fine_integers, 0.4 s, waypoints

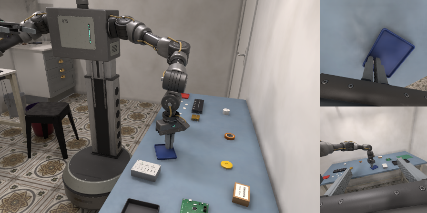R 435 -72 439, 16 98 -7, 98 -15 11, 110. L 474 607 17, 0 0 -100, 62 -79 0, 5. Camera 1260 738 549, -89 -20 -40, -24 97 4
43545,-7159,43884,-13339,-12650,-13614,11000,47415,60703,1688,-29638,-10278,-1,508

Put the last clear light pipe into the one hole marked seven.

43530,-7168,43887,-13336,-12650,-13616,11000,47435,60707,1640,-29637,-10275,-17,7
